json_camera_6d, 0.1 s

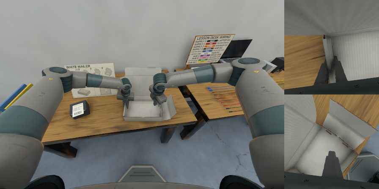R 99 69 709, 2 52 85, 47 75 -47, 0. L -140 108 828, -11 68 73, 99 7 8, 15. Base. Head 0 47. Camera 698, 0 -68 -73
{"right": {"position": [0.099, 0.069, 0.709], "rotation": [0.880, -0.415, 0.231, 0.474, 0.746, -0.468], "gripper": 0.000}, "left": {"position": [-0.140, 0.108, 0.828], "rotation": [0.000, -0.729, 0.684, 0.994, 0.072, 0.077], "gripper": 0.015}, "base": [0.000, 0.000, 0.000], "head": [0.000, 0.819]}

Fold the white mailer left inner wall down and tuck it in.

{"right": {"position": [0.074, 0.078, 0.695], "rotation": [0.768, -0.571, 0.289, 0.640, 0.686, -0.346], "gripper": 0.000}, "left": {"position": [-0.142, 0.109, 0.829], "rotation": [0.000, -0.735, 0.678, 0.992, 0.083, 0.091], "gripper": 0.013}, "base": [0.000, 0.000, -0.001], "head": [0.000, 0.819]}
